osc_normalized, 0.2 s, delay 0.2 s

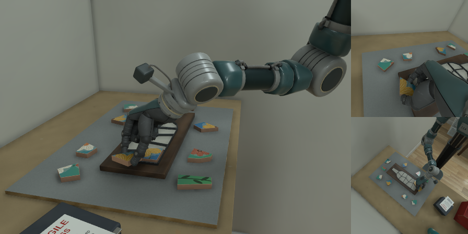R 511 1 60, 28 33 -90, 76 -65 0, 18, tips 15 22 124, 15 67 125, 6 44 68, -10 41 60, -21 39 54. Base. Camera 276 502 354, 24 -90 -36, -97 -26 0

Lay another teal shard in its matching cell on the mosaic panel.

[-0.048, -0.212, -0.010, -0.009, 0.000, -0.397, 0.93, -0.002, 0.018, -0.006, 0.005, -0.014, -0.001, 0.001, 0.000, -0.018, 0.000, 0.000, 0.000, 0.000, 0.000, 0.000, 0.000, 0.000, 0.000]
